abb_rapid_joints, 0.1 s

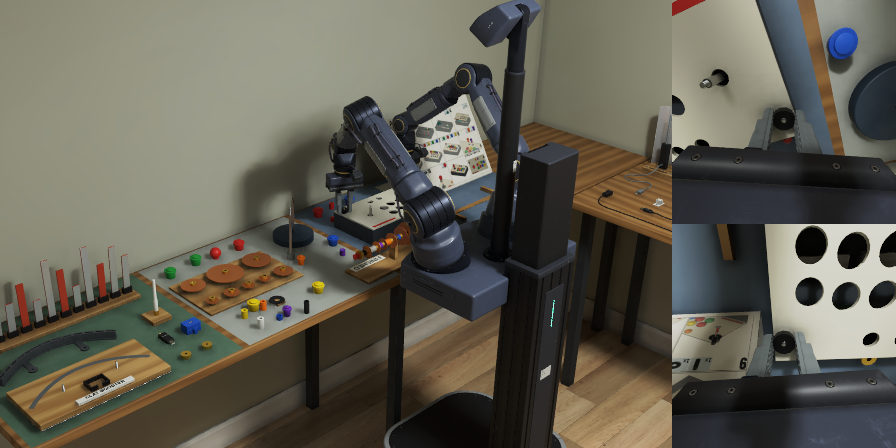R joints -2 50 -8 79 -17 51 5, 561 -236 77, -1 0 -100, -5 100 0, 25. L joints -17 60 0 72 -24 56 8, 560 39 78, -1 0 -100, 41 91 0, 24. Torso joints 540. Base. Camera -1454 1953 1372, 66 -61 -44, -68 -73 0
T_ROB_R: MoveAbsJ [-1.8,50.0,-8.3,79.3,-17.5,51.3,4.9], vmax, fine, tool0;
T_ROB_R: g_MoveTo 25.0;
T_ROB_L: MoveAbsJ [-17.2,60.4,0.5,72.4,-23.8,56.2,8.1], vmax, fine, tool0;
T_ROB_L: g_MoveTo 24.2;
Set_torso [540.0];
Set_base [0.0,0.0,0.0];

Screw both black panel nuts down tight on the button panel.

T_ROB_R: MoveAbsJ [-5.7,50.3,-14.5,80.0,-11.9,49.8,26.5], vmax, fine, tool0;
T_ROB_R: g_MoveTo 19.2;
T_ROB_L: MoveAbsJ [-14.0,60.4,6.1,72.6,-29.3,57.1,-15.1], vmax, fine, tool0;
T_ROB_L: g_MoveTo 19.4;
